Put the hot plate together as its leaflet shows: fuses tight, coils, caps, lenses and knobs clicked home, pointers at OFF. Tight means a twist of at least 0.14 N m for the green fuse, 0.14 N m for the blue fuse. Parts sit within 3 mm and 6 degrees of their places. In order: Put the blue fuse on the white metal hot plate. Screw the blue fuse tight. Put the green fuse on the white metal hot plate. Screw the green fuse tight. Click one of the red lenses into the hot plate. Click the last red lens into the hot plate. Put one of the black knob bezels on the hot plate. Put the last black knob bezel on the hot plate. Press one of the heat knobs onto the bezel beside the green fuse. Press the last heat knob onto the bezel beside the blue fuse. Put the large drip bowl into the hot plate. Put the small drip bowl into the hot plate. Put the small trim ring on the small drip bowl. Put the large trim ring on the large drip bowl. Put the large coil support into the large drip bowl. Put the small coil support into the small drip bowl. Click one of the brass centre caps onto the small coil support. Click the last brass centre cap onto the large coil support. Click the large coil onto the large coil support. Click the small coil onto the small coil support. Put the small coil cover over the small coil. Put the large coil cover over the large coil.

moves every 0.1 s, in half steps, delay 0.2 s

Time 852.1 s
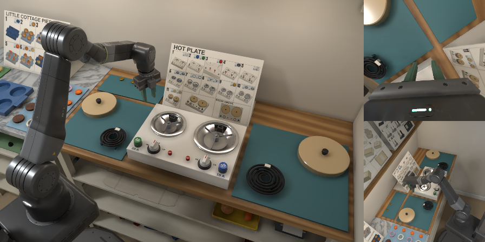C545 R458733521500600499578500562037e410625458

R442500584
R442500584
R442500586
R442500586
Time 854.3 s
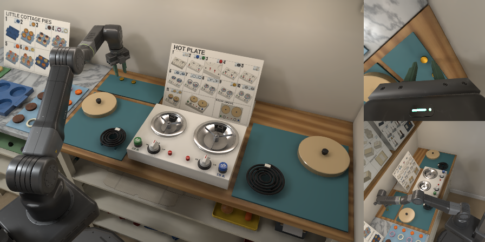C545 R418747581500600500578500562037e392667495

hold
hold
R498518496
R497538497
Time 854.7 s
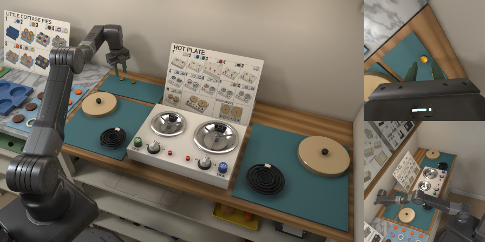C545 R418747581500600500578500562037e392667495

R497536497
R499520498
R500512496
R500512496
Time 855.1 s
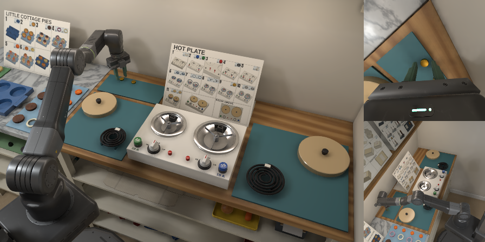C545 R418754581500600500578500562037e392670496

R501506497
hold
hold
R501498497500500500464
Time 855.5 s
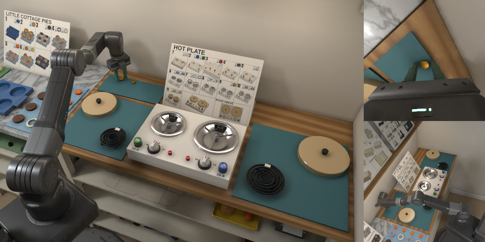C545 R418756581500600500578500562037e392670496

hold
hold
hold
hold
hold
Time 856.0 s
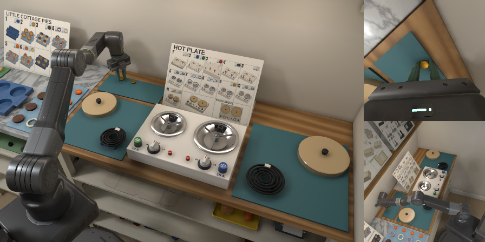C545 R418756581500600500578500562023e392671496

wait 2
R498480496
R498462496
R499446498
R501444497
R501462497
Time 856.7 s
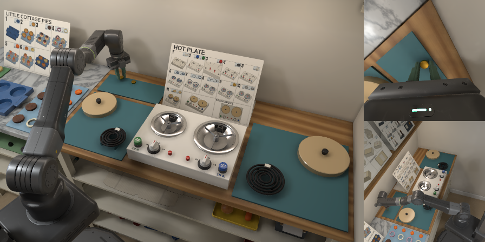C545 R418749581500600500578500562023e392668495

hold
hold
hold
R521490466
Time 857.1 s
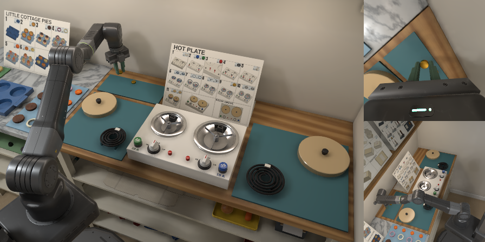C545 R418745581500600500578500562023e392666494

R542482433
R558476414
R560478408
R563478405
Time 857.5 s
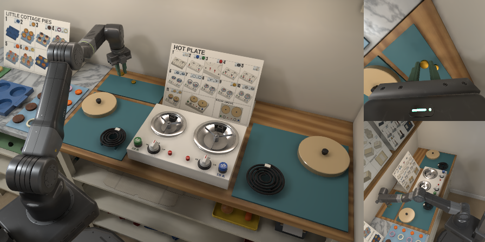C545 R425742570500600500578500562023e395653487

R564478403
R564478403
R562478403
R562478403
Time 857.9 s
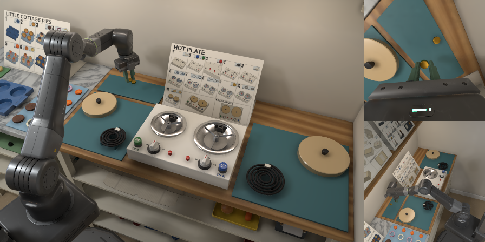C545 R439738550500600500578500562023e402639475

R562478403
R563478405
R563478405
R565478404
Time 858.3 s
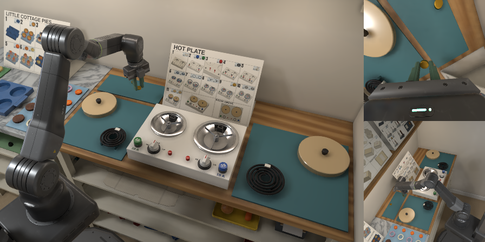C545 R452734530500600500578500562023e408628463

R562478403
R562478403
R563478405
R563480405
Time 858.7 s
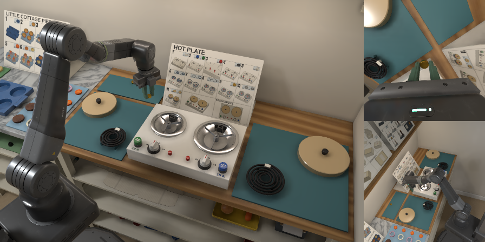C545 R464730512499600500578500562023e413622451

R561482406
R561492406
R556508414
R536532444
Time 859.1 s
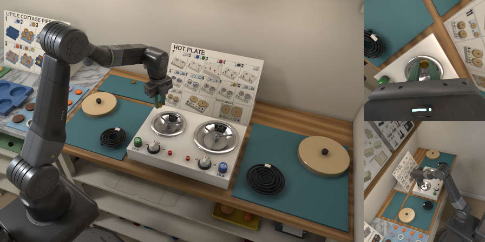C545 R478726492500600500578500562023e418618441

R512546478
R500534496
hold
hold
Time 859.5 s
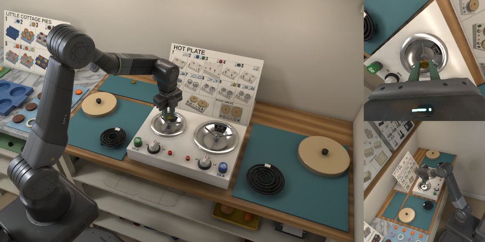C545 R484733483499600500578501563023e423620441

hold
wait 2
R496500502
hold
hold
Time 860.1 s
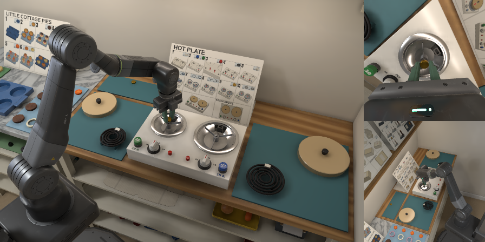C545 R484734483500600500578500562023e422620441

hold
R497508499
R497516499
R497516499
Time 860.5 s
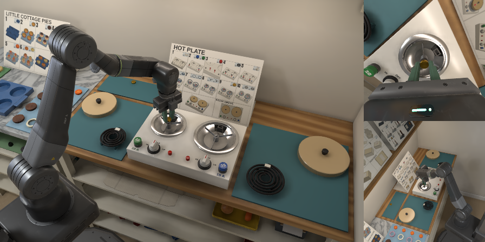C545 R484734483500600500578500562023e423620441

R497512499
R497514499
R499518498
R498514501
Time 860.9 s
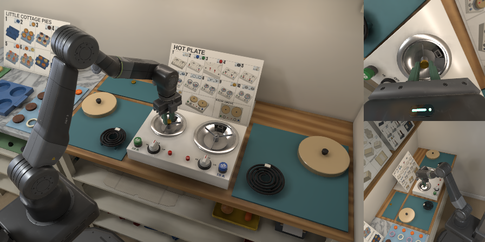C545 R484738483500600500578500562023e424621442

hold
hold
R497506499
R497502499500500500514
R497500499500500500510
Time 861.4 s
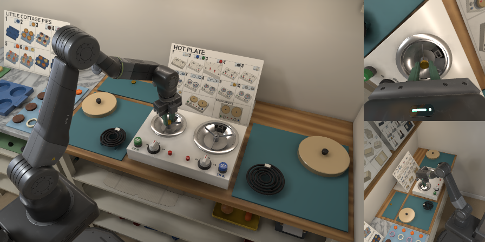C545 R484738483500600500578500563023e424621443

hold
hold
hold
hold
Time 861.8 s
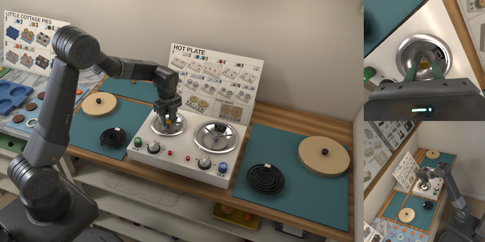C545 R484739483500600500578500563037e424621443

hold
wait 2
R497464503
R491432515500500500503
R474430541
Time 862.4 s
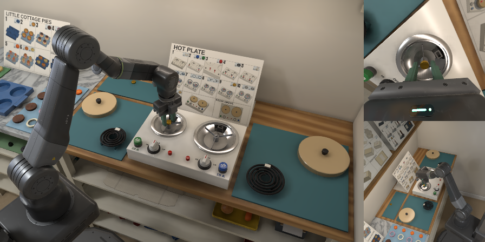C545 R484734484500600500578500563033e423620442

R458452571
R450480590500500500500
R448500595
R445510594
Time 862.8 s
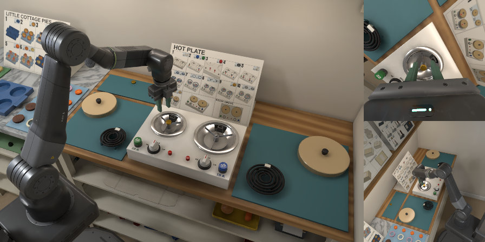C545 R475726499500600500578500563036e417619444

R445512594
R446512596
R446514596
R448514595
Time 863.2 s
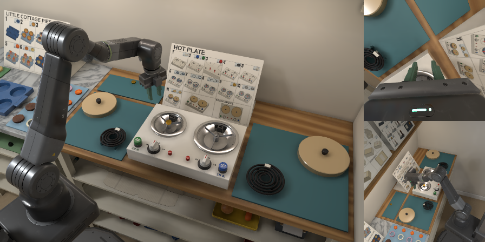C545 R465728517500600499578500562036e413624455

R448514595
R447514593
R447514593
R447514593
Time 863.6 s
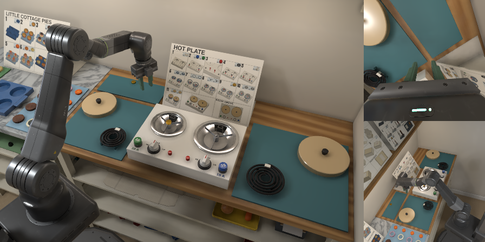C545 R453732541500600499578500563036e408633468

R448514595
R448514595
R449516592
R451528587
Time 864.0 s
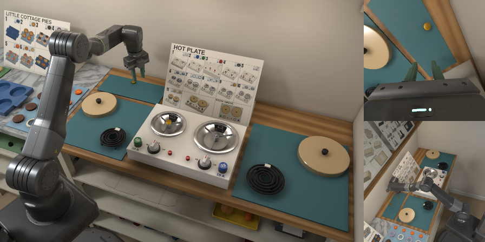C545 R443735559500600499578500563036e404646480

R456540577
R473550546
R491550515
R502530499
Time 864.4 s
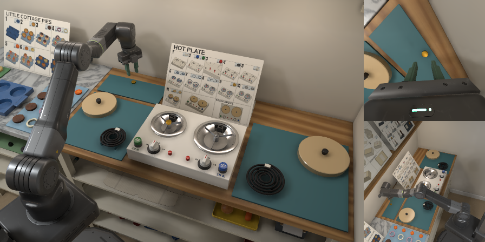C545 R434743575500600499578500563036e400662491

R501508497
hold
hold
hold
hold
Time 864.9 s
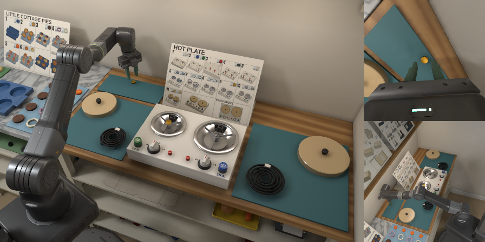C545 R434747575500600500578500563036e400664492

R502498495
hold
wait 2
R501518497
R501538497
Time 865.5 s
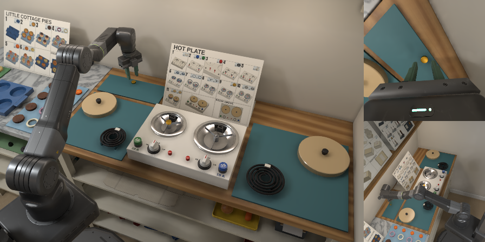C545 R434747575500600500578500563036e400664492

R500536496
R500520496
R501510497
R501510497
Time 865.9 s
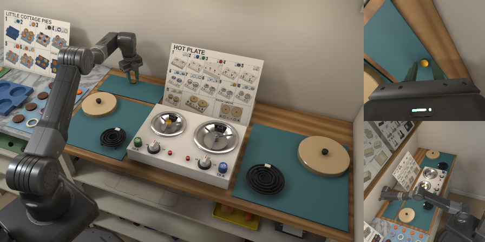C545 R434754574500600500578500563036e400666493

R501506497
hold
R499498498
R499498498500500500464
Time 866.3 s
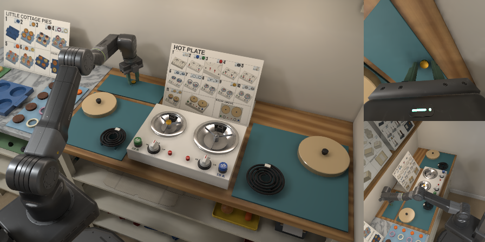C545 R434756575500600500578500563036e401667493

hold
hold
hold
hold
hold
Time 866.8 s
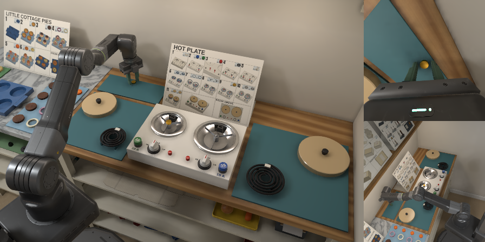C545 R434756575500600500578500563023e401667493

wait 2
R501482497
R501464497
R501446497
R498442496
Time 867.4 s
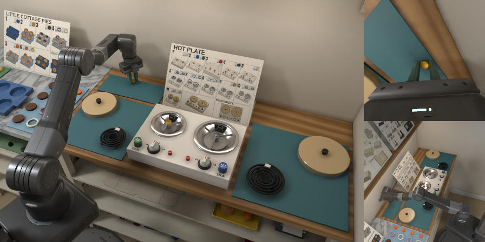C545 R434754575500600500578500563023e401666493

R498460496
hold
hold
hold
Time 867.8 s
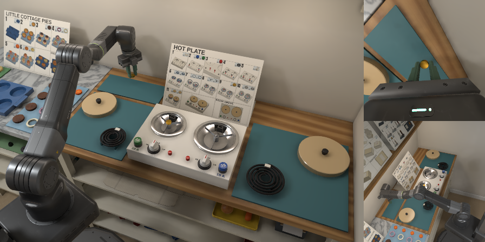C545 R434745574500600500578500563023e400663491

R525492470
R548486444
R566482423
R569484420
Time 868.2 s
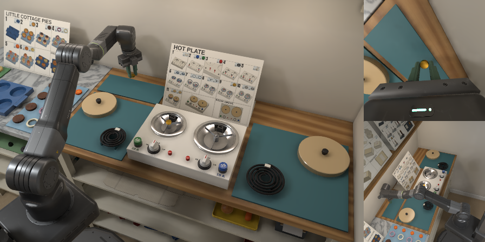C545 R438744571500600500578500563023e403657488

R572484417
R572482417
R572482417
R574482416
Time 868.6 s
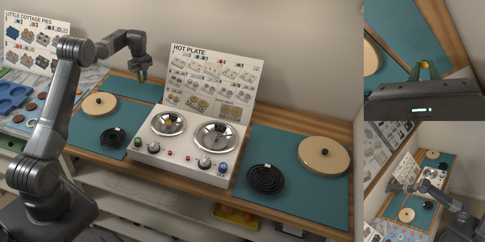C545 R452741554500600500578500563023e410646478

R574484416
R572484417
R570484417
R572482417
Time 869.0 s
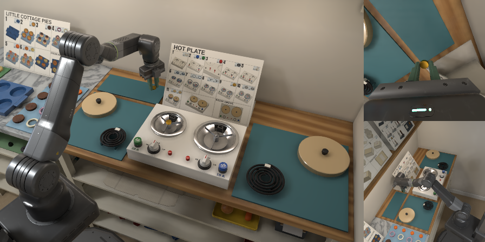C545 R468738537500600500578500563023e418638469

R572482417
R572482417
R570484417
R570484417
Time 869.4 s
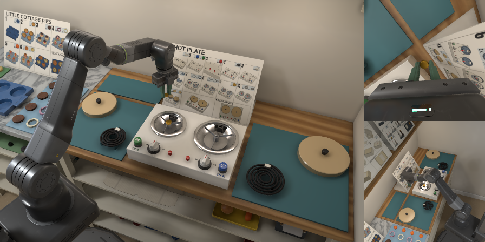C545 R485734517500600500578500563023e425634460

R570484417
R572482417
R572482418
R571484419
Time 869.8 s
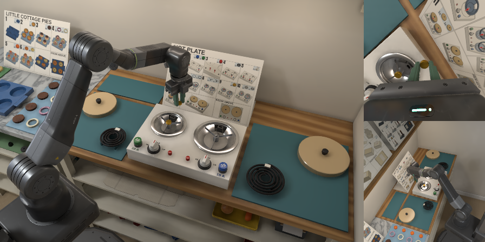C545 R499731502500600500578500563023e433632451

R570484417
R570482417
R570482417
R571486419
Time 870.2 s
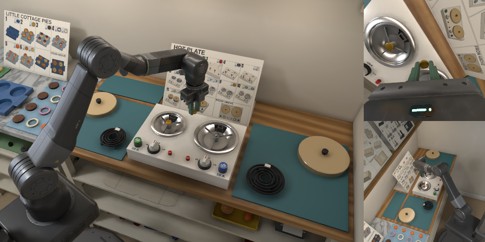C545 R516727482500600500578500563023e440632443

R567500421
R560516430
R538534456
R512544482
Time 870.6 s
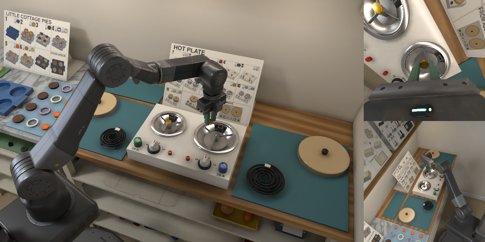C545 R531727466500600500578500563023e449636436

R497530499
hold
R497498499
hold
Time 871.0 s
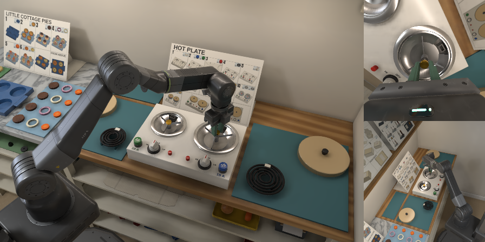C545 R533734464500600500578500563023e452639436

hold
hold
R494498502
hold
R494498502
